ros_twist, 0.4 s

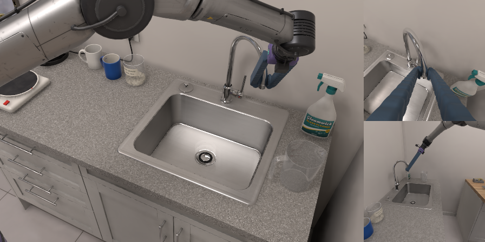R 917 -578 1148, 57 21 -80, 34 -94 -1, 22. Camera -67 -732 1885, 64 31 -70, 44 -90 1

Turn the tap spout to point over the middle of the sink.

twist: {linear: {x: -0.016, y: 0.016, z: 0.000}, angular: {x: 0.02, y: -0.01, z: -0.05}}
gripper: {position: 0.018}
